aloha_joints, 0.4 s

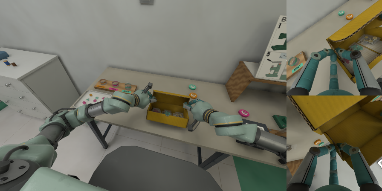R joints 63 46 -81 129 39 -73 70, 542 -102 137, 75 38 -54, 34 49 81, 1, tips 0 -7 146, 9 7 147, -7 1 145. L joints 41 39 -53 129 46 -84 172, 540 100 136, 76 -37 -54, -31 -93 20, 2, tips 0 11 146, 5 -6 146, -6 -6 146. Torso joints 309. Base. Head 16 45. Camera 103 22 597, 68 20 -71, 28 -96 0
[0.721, 0.679, -0.918, 2.252, 0.798, -1.463, 3.010, 0.01, 0.000, 0.011, 0.146, 0.005, -0.006, 0.146, -0.006, -0.006, 0.146, 1.094, 0.806, -1.409, 2.244, 0.673, -1.276, 1.213, 0.01, 0.000, -0.007, 0.146, 0.009, 0.007, 0.147, -0.007, 0.001, 0.145, 0.309, 0.000, 0.000, 0.000, 0.280, 0.785]

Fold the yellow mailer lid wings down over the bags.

[0.633, 0.674, -0.890, 2.290, 0.678, -1.413, 2.974, 0.01, 0.000, -0.002, 0.139, -0.011, 0.006, 0.134, 0.010, 0.006, 0.135, 1.025, 0.813, -1.403, 2.282, 0.536, -1.269, 1.233, 0.03, 0.000, 0.007, 0.138, -0.010, -0.006, 0.134, 0.010, -0.006, 0.134, 0.308, 0.000, 0.000, 0.000, 0.282, 0.786]
